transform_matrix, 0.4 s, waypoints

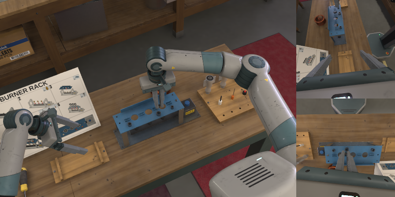R 646 -50 188, -1 0 -100, 16 99 -1, 10. L 633 297 196, 0 -56 -83, -100 0 0, 120. Base. Camera -32 235 1162, 58 -21 -78, -41 -91 -6
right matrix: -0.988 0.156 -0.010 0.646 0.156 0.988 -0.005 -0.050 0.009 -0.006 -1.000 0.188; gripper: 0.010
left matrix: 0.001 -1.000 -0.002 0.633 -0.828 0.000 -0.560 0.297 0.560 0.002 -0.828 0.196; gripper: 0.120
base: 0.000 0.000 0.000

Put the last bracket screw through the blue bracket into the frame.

right matrix: -0.882 -0.471 0.000 0.669 -0.471 0.882 -0.005 0.085 0.002 -0.005 -1.000 0.190; gripper: 0.000
left matrix: 0.001 -1.000 -0.002 0.633 -0.829 0.000 -0.560 0.297 0.560 0.002 -0.829 0.196
